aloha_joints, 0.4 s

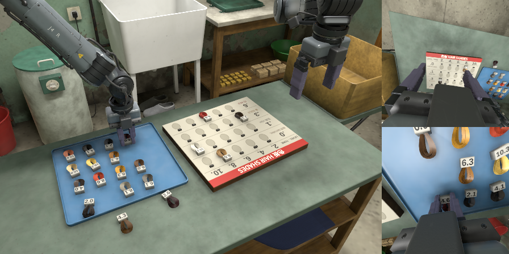R joints 6 64 -91 104 -6 -40 100, 74 -328 819, 0 0 -100, -9 -100 0, 23. L joints 4 0 -30 111 5 -115 26, 388 62 1082, 0 0 -100, 0 -100 0, 94. Torso joints 658. Base. Camera 821 -481 1461, -70 35 -62, 45 89 1
[0.076, -0.003, -0.522, 1.945, 0.083, -2.013, 0.445, 1.00, 0.100, 1.112, -1.585, 1.813, -0.107, -0.699, 1.740, 0.25, 0.658, 0.000, 0.000, 0.000]

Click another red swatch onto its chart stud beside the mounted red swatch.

[0.076, -0.003, -0.522, 1.943, 0.083, -2.011, 0.446, 1.00, 0.115, 1.142, -1.600, 1.862, -0.112, -0.718, 1.750, 0.00, 0.658, 0.000, 0.000, 0.000]
